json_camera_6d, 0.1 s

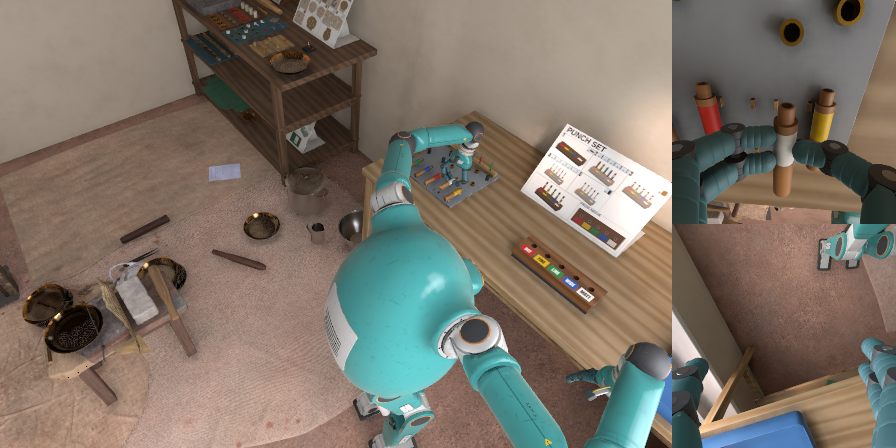R 595 417 1057, 0 66 75, -31 -71 63, 126, tips 0 -75 146, 12 74 147, -12 74 147. L 454 -167 1825, -19 71 68, 58 64 -50, 12, tips 0 15 130, 12 -14 130, -12 -14 131. Base. Camera 1306, 0 -66 -75
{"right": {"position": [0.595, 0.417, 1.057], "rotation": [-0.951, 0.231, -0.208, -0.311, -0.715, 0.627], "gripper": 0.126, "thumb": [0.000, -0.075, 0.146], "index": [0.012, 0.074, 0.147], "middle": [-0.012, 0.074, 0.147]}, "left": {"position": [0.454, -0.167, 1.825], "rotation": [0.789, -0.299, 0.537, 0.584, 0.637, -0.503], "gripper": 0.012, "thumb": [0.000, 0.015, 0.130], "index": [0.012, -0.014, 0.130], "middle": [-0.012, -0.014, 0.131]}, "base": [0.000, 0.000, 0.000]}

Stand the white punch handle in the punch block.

{"right": {"position": [0.595, 0.417, 1.057], "rotation": [-0.950, 0.231, -0.208, -0.311, -0.715, 0.627], "gripper": 0.126, "thumb": [0.000, -0.075, 0.146], "index": [0.012, 0.074, 0.147], "middle": [-0.012, 0.074, 0.147]}, "left": {"position": [0.479, -0.153, 1.788], "rotation": [0.842, -0.292, 0.453, 0.521, 0.657, -0.545], "gripper": 0.000, "thumb": [0.000, 0.005, 0.124], "index": [0.012, -0.007, 0.127], "middle": [-0.012, -0.005, 0.127]}, "base": [0.000, 0.000, 0.000]}
